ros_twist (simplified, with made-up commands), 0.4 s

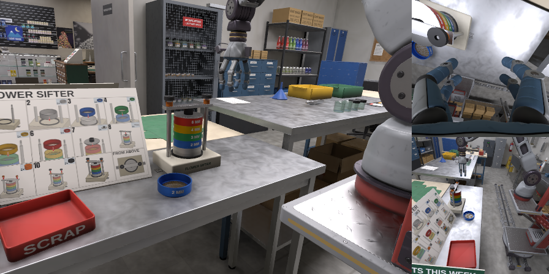R 839 -104 283, 0 0 -100, 31 -95 0, 79, tips 18 -48 147, 18 47 147, -18 47 147, -18 -47 147. Base. Camera 114 541 382, 77 -57 -29, -58 -81 6

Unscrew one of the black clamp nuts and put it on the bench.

twist: {linear: {x: 0.031, y: 0.108, z: 0.066}, angular: {x: 0.00, y: 0.00, z: -2.04}}
gripper: {position: 0.080}
thumb: {thumb_x: 0.000, thumb_y: 0.000, thumb_z: 0.000}
index: {index_x: 0.000, index_y: 0.000, index_z: 0.000}
middle: {middle_x: 0.000, middle_y: 0.000, middle_z: 0.000}
ring: {ring_x: 0.000, ring_y: 0.000, ring_z: 0.000}
cmd_vel: {linear: {x: 0.000, y: 0.000}, angular: {z: 0.000}}
